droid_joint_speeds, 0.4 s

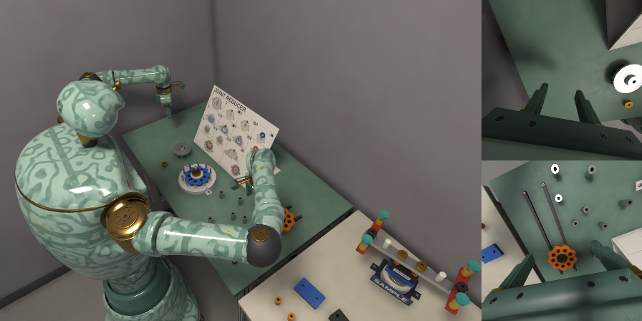R joints 105 53 -101 111 -118 102 -148, 453 -252 156, 0 0 -100, 12 99 0, 110. L joints 87 71 -85 90 120 -104 27, 471 465 117, 0 0 -100, -42 -91 0, 52. Torso joints 336. Base. Camera 34 -723 1002, 42 57 -71, 80 -59 0

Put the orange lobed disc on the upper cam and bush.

[-0.29, -0.16, 0.11, -0.40, -0.13, -0.06, 1.25, 0.00, 0.00, 0.00, 0.00, 0.00, 0.00, 0.00, 0.00, 0.53, 0.000, 0.000, 0.000, 0.000]
